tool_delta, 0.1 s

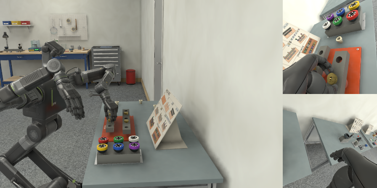R -304 385 1104, 0 100 0, 72 0 -70, 96, tips 15 -12 123, 21 106 124, 4 106 125, -13 107 122, -28 104 102. L -213 610 1613, -1 100 0, -70 -1 71, 32, tips 16 -23 124, 24 -70 125, 7 -70 125, -10 -41 60, -21 -40 55. Base. Camera 706, 0 26 97, 100 1 0

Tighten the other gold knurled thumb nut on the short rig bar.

R500500500 L500499500501500447501t500500500i500500500m500500500r500502504l501501504 B500500500
